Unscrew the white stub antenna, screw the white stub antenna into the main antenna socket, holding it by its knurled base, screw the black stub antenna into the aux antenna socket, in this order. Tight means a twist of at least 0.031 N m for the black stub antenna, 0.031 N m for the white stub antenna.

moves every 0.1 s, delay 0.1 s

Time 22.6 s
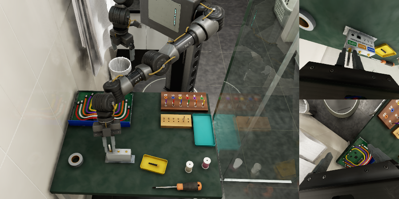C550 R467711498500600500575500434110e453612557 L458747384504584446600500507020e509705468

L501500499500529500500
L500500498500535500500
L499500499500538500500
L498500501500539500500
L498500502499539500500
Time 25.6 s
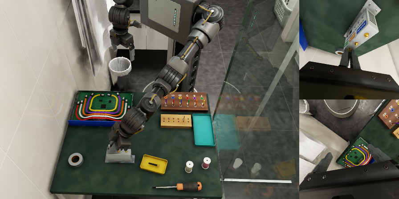C550 R467711498500600500575500434110e453612557 L457748385449584480537500407008e520719463

L500499500500474501500
L500499500500473501500
L501499499500472501500
L501499499500472501500
L502499499501472501500
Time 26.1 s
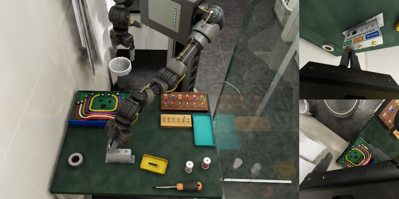C550 R467711498500600500575500434110e453612557 L457748384465584458576499435008e520725467

L502499499501472501500
L502499499500472501500
L502499499500473501500
L502499499500474501500
L502499499500475501500
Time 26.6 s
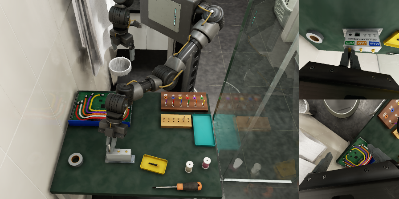C550 R467711498500600500575500434110e453612557 L458748384488584447597500478008e515715466

L502499500500476500500
L501499500500479500500
L500499500500482500500
L501499500501488501500
L501500500501494501500
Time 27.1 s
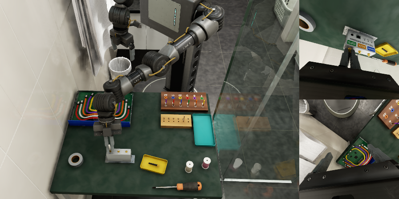C550 R467711498500600500575500434110e453612557 L458748384508583445599500515008e506695469

hold
hold
hold
L501500500500501500512
L500500500500504500500e504515498
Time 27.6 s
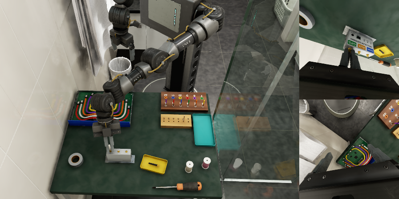C550 R467711498500600500575500434110e453612557 L458748384509584446598500518008e506694469

L500499500500511500500e513537495
L501499500500518500500
L501500499500525500500
L500500499500531500500
L500499499500535500500
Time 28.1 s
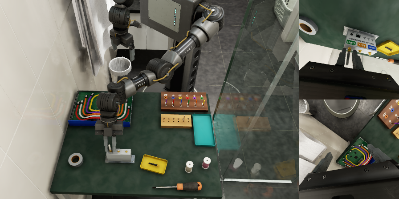C550 R467711498500600500575500434110e453612557 L458747384493584446599500489020e516715466

L499499500499538500500
L499500501499539500500
L498501502500539500500
L497500502500539501500
L497499502500539501500
